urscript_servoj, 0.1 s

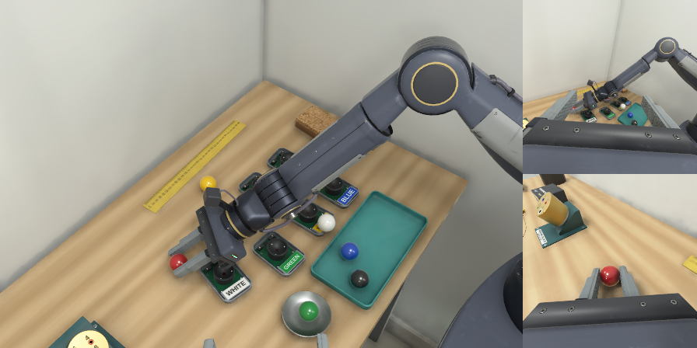R joints -17 70 2 79 113 17 26, 615 152 22, 46 69 -56, 83 -55 1, 31. L joints 66 2 9 128 65 89 41, 336 273 283, 61 -79 -7, -78 -62 10, 110. Torso joints 488. Camera 218 447 812, 39 -53 -75, -79 -61 2
servoj([-0.3040, 1.2275, 0.0415, 1.3825, 1.9774, 0.2883, 0.4567]) # right
rq_move(182) # right
servoj([1.1513, 0.0266, 0.1609, 2.2294, 1.1292, 1.5586, 0.7129]) # left
rq_move(0) # left
set_torso([0.488])

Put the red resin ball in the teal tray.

servoj([-0.3037, 1.2133, 0.0430, 1.3955, 1.9758, 0.2867, 0.4585]) # right
rq_move(255) # right
